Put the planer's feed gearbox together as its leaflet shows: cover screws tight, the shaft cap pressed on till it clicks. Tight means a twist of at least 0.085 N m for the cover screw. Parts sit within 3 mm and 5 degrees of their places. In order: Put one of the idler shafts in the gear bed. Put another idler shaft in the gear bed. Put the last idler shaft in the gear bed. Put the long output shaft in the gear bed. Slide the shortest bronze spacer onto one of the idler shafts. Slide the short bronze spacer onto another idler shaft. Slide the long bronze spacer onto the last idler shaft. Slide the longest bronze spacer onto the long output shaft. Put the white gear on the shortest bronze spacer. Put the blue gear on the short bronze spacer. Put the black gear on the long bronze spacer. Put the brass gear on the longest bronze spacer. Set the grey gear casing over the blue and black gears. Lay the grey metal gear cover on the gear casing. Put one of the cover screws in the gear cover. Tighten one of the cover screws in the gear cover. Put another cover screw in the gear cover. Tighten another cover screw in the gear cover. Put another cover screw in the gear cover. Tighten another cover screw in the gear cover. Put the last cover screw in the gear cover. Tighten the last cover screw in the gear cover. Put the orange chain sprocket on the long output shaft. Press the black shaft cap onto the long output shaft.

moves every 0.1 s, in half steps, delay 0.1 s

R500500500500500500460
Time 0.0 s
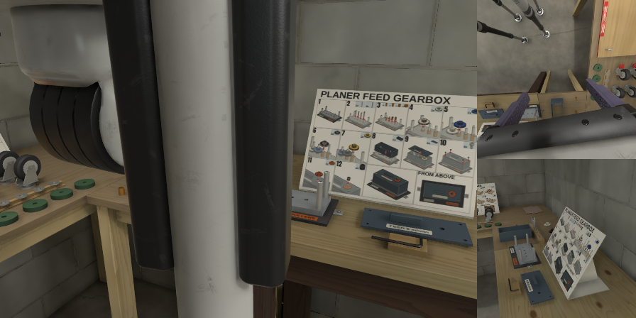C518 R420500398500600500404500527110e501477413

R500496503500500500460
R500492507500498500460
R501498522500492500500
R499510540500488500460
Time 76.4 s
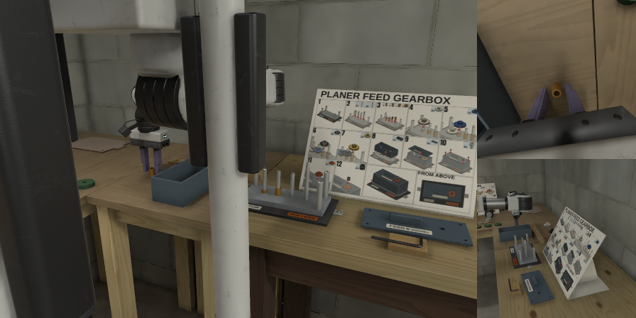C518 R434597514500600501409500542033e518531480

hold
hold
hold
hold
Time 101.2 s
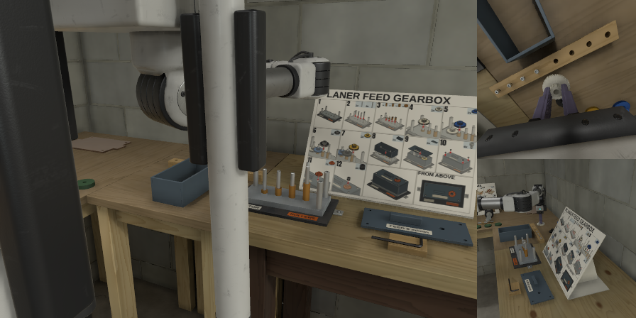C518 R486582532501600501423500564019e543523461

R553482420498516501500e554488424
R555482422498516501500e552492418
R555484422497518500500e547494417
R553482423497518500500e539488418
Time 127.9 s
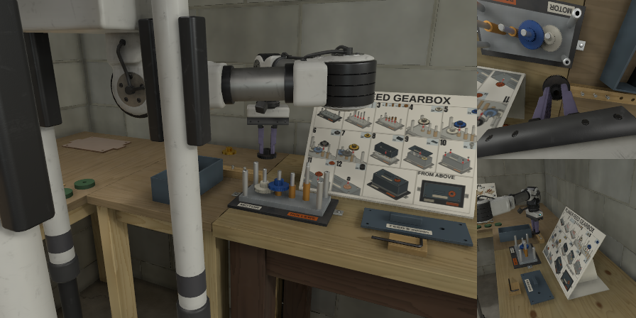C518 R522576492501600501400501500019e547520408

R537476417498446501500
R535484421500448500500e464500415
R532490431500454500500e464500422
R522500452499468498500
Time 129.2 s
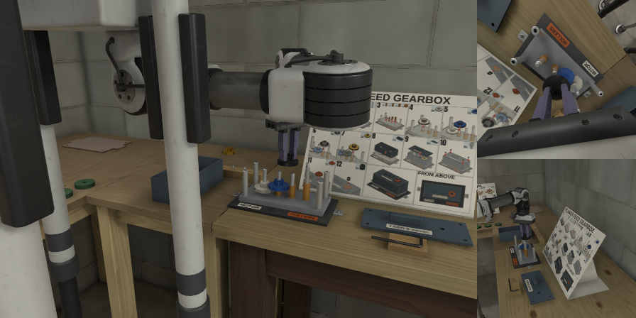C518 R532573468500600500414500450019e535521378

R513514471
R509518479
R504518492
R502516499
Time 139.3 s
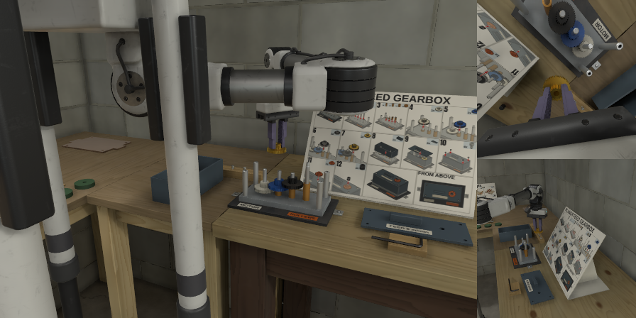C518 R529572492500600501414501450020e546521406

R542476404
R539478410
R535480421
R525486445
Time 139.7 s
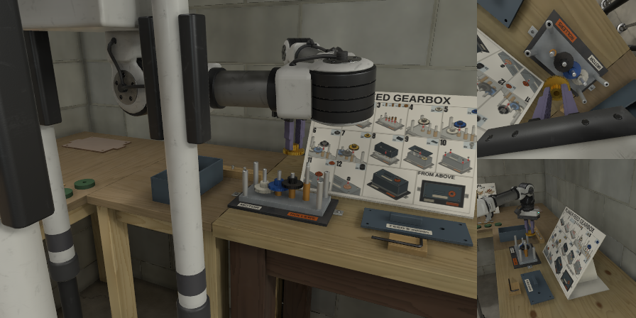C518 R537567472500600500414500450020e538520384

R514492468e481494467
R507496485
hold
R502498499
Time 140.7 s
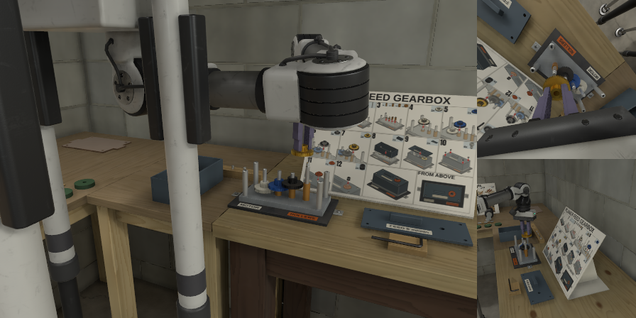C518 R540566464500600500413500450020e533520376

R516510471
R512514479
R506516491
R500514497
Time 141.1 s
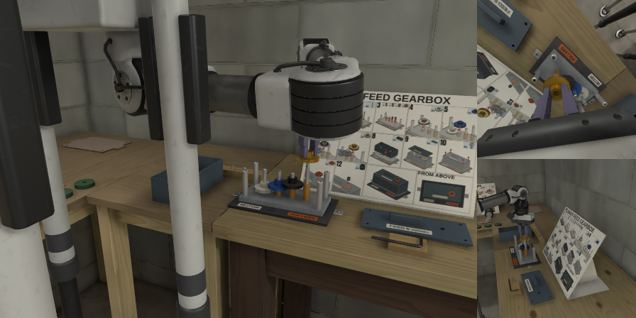C518 R543568460500600500413500450020e530522371

R500510500
R500504500
hold
R500500500
hold
R500500500
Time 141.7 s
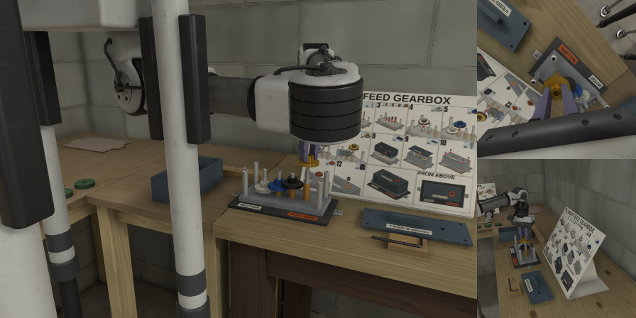C518 R543571459500600500413500450020e530523371

R500508500
R500520500
R500532500
R500540500e497518495
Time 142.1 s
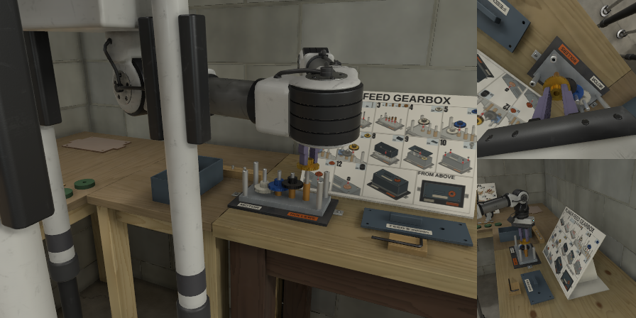C518 R543574459500600500413500450020e530525371

R500540500e497518495
R500534500e498514497
R500524500e498512497
R500514500e499506498
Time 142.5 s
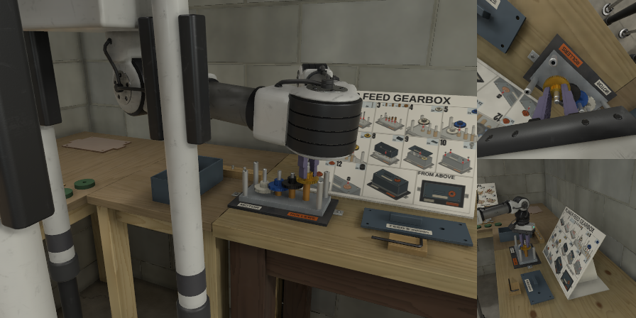C518 R543582460500600500413500450020e529529370

Re500502500
hold
hold
R500500500501500502514
R500500500501500502508
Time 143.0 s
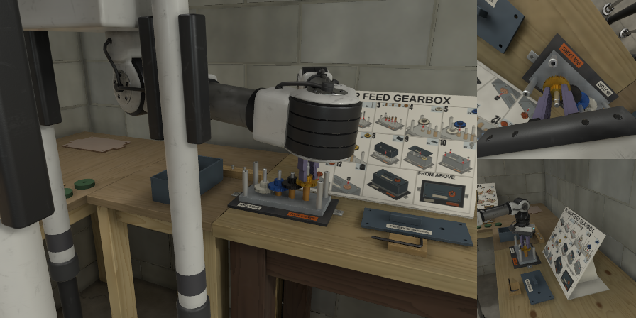C518 R543583460500600500413500450020e529529370

hold
hold
hold
hold
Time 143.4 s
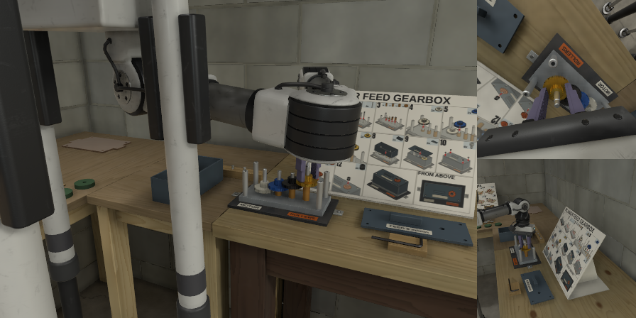C518 R543583460499600500413500450034e529530370

hold
hold
R500488500
R500474500
R500456500
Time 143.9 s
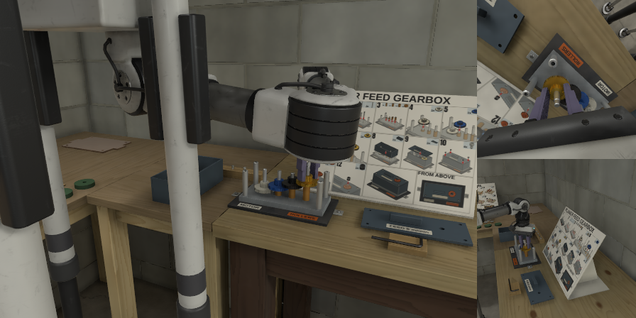C518 R543582460499600500413500450028e529529370

R498446501500500500540
R493452505500502500540e505470504
R485466510500506500540
R469480522500512500540
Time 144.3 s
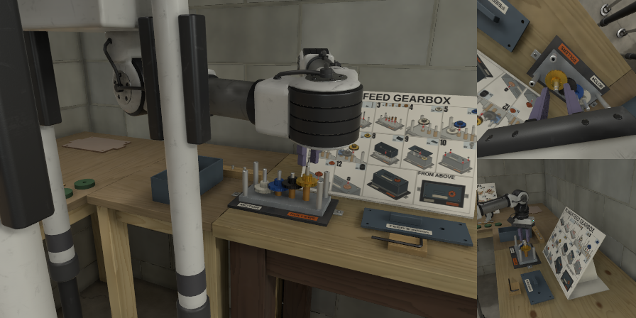C518 R543572460500600500413500451031e530524371

R456488531500518500540
R445494540500524500540
R440498543500526500540
R438502544498524501540e531486549
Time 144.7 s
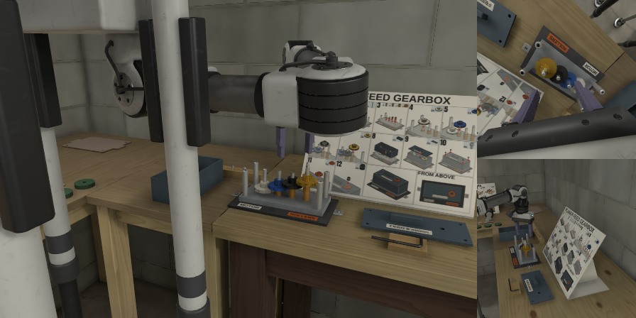C518 R534569466500600500407500463070e534522376

R437504543500524503500e528486553
R437506543501526502500e526486557
R438506544500526500500
R438506544500526500500
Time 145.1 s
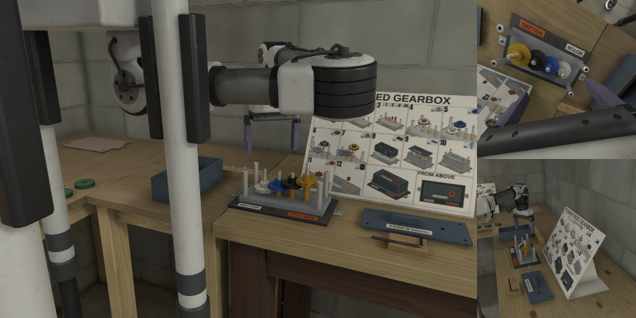C518 R520570476500600500402500481110e540519388

R437506543501526502500
R440506543501526502500
R440506543500524500500
R438508544498524501500e516486587
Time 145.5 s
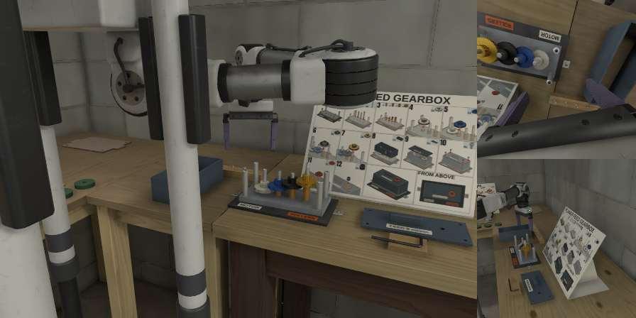C518 R507571486500600500400500500110e545517403

R438508544500526500500
R440506543501526502500
R439506541501526502500
R440506543500526500500
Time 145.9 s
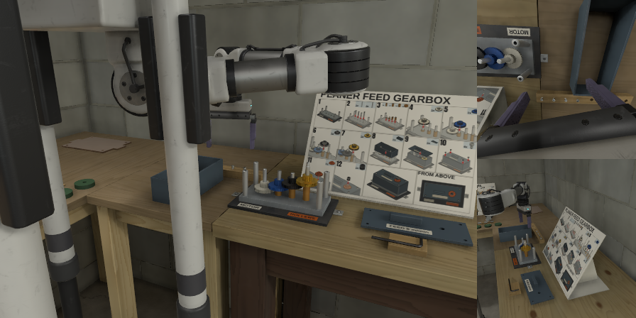C518 R494573495500600500402500519110e548515423

R441506545500524500500e492490589
R443506541500522500500e489488581
R448506534500520500500
R464504526501514502500
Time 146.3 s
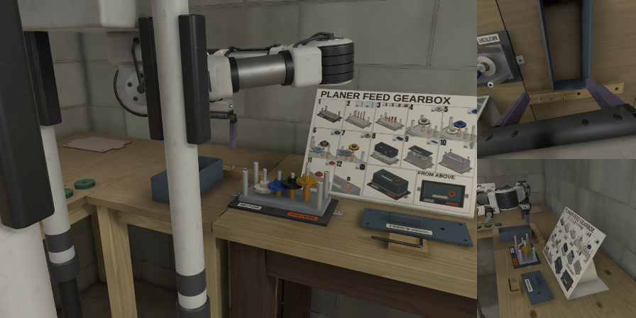C518 R481574504500600500407500537110e546513442

R479502515501510502500
R492500506
hold
hold
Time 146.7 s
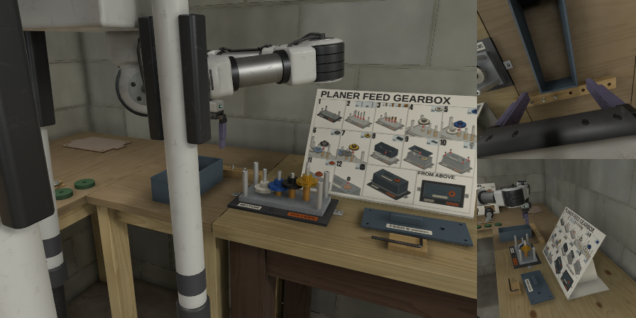C518 R475574508500600500410500544110e545513450

R500500500 B495500500
B483501500
B468502500
B457503500
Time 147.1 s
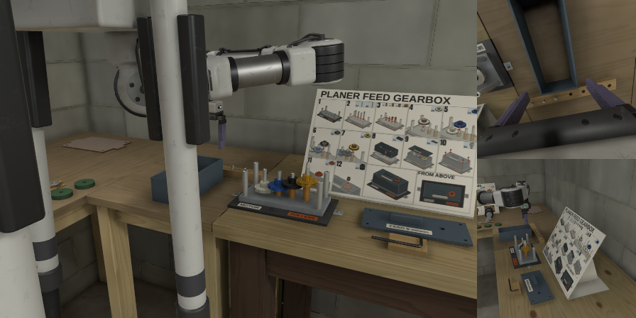C518 R474575506500600500410500544110e543513447

B456503500
B466503500
B483502500
hold
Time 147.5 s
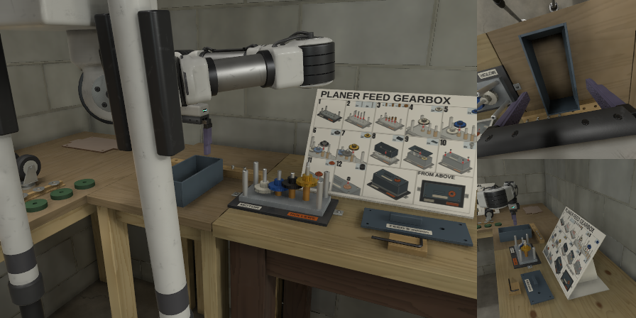C518 R465574490500600501410500544110e535513432

hold
hold
hold
hold
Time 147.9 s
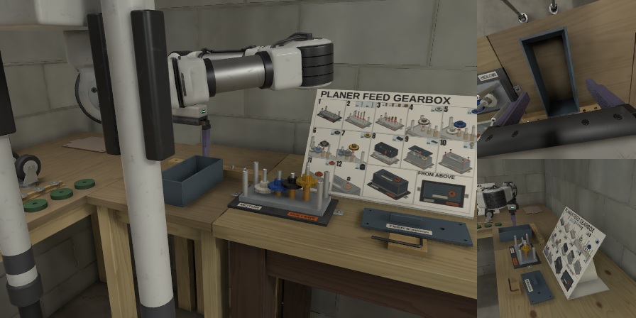C518 R465575490500600501410500544110e535513431

hold
R500510500
R500520500
R498524501
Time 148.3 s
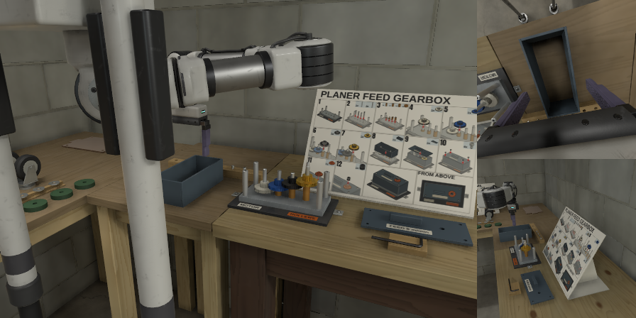C518 R465575490500600501410500544110e535514431

R498522501
R500514500
hold
hold
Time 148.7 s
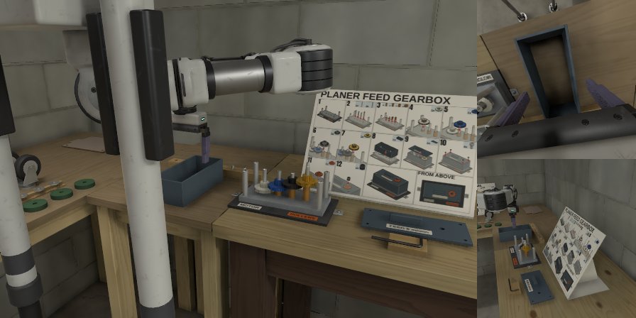C518 R465580490500600500410500544110e535516432

hold
hold
R504512499497498500500
R507526500
R507540500500500500500
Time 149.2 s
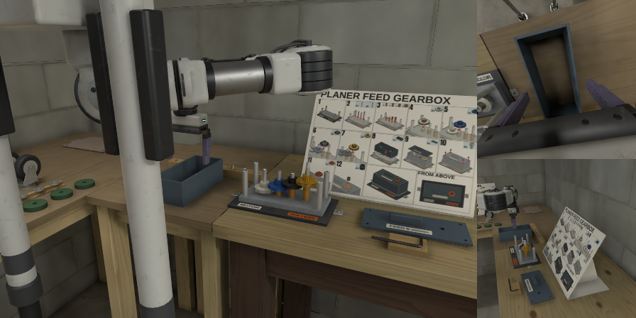C518 R466581490500600499410500544110e535517432

R506546501
R503540500
R500530500e501512502
R499516498e502502499
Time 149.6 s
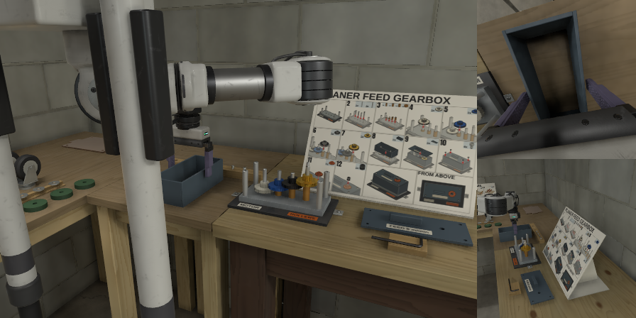C518 R467590490500600500410500544110e535522432

hold
R500500500
R501500502500500500460
R500500500500500500460
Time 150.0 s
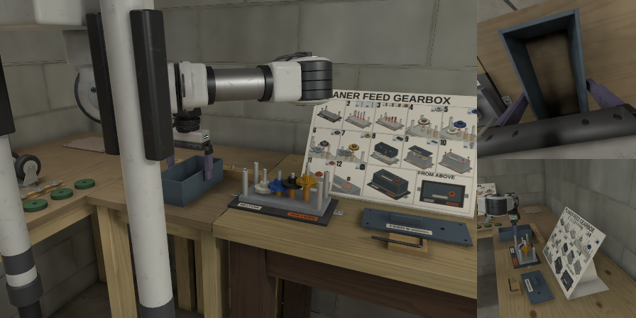C518 R467592490500600500410500544110e535522432

R500500500500500500460
R500500500500500500460
R500500500500500500490
R500500500500500500490
R500500500500500500490
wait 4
R500486500
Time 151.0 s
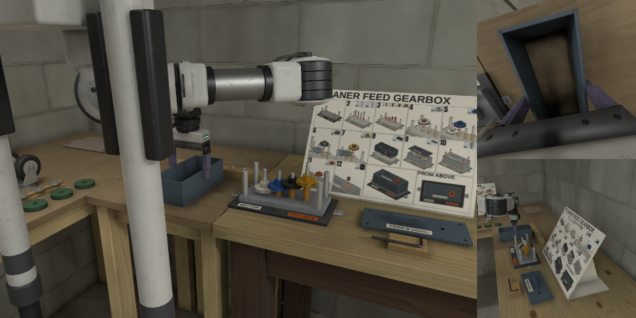C518 R467592490500600500410500544097e535522432

R503468500
R507440500500504500500
R512416496500508500500e503456480
R525408490500518500500e504448465
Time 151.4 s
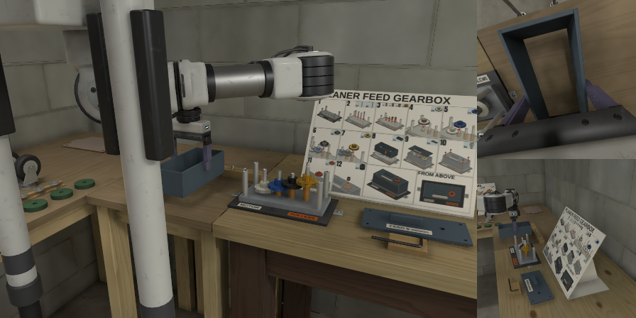C518 R468583490500600499411500546097e535519431

R540416484500528500500
R555438480500536500500
R564460476500542500500
R567474474500546500500
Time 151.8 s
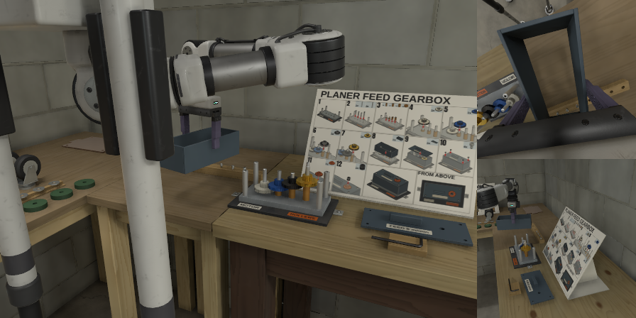C518 R477567486499600500424500564097e537510420

R569478473499548498500e501484426
R570478474499548498500e498482428
R569478476499546498500e496484432
R567478474500546500500e492488434
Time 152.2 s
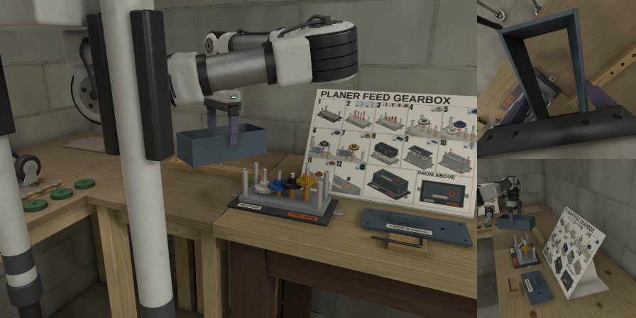C518 R492563480500600499451500587097e537508404

R567478474500546500500e491488435
R570478474500546500500e488488442
R570478474499546498500e487486448
R569478473499548498500e485486452
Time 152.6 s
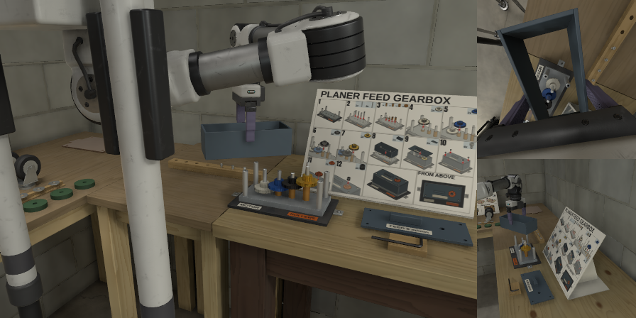C518 R507559475499600500485500599097e535505390

R569478473500548497500e485486454
R569478473502546499500e484488460
R567482474500546500500e486490463
R560496477500542500500e488494469
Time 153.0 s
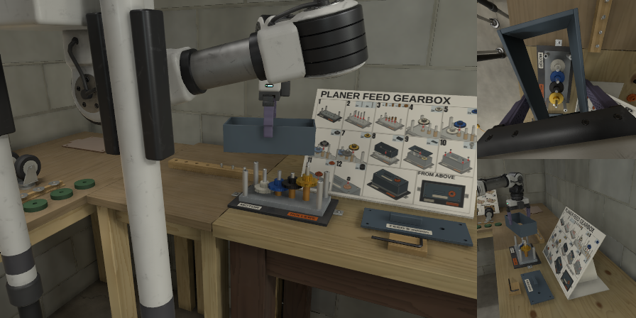C518 R522555469500600500521500598097e532503380

R550512481499534498500
R532534487499522498500
R515548494500510500500
R503544498
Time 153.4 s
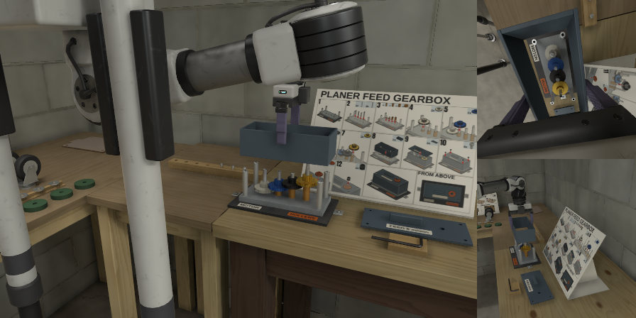C518 R531560465500600499542501591097e530504375

R500530500
R499514498
R499504498
R500498500
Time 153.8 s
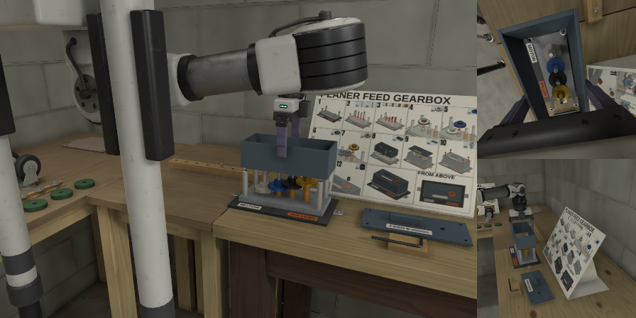C518 R531566465500600500542501591097e531508374

hold
hold
R495500503
R493506507
R495510506
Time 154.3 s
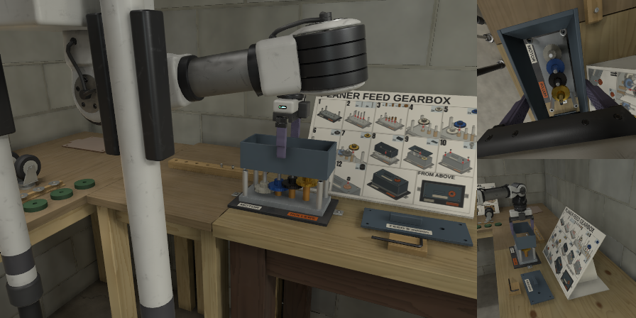C518 R531567465500600500542500591097e531508375

R497510502e501500502
R497508500e500500500
R499506498e500502500
Re500502500
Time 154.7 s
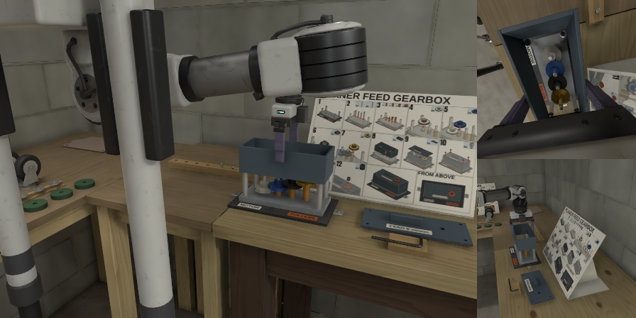C518 R530570466500600500542501591097e531509376

hold
R500496500
hold
R500498500
R500506500
R500514500
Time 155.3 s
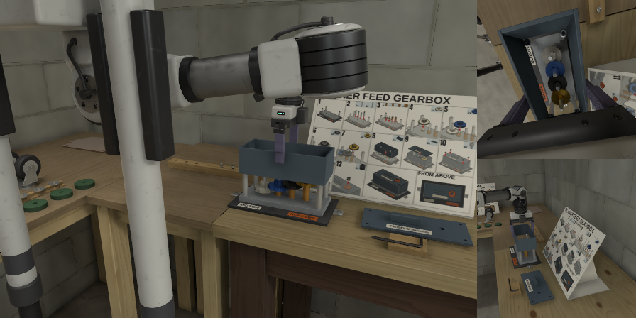C518 R531571466500600500542501591097e531510376

R500526500
R500534500
R500538500e502516496
R500536500e502514499
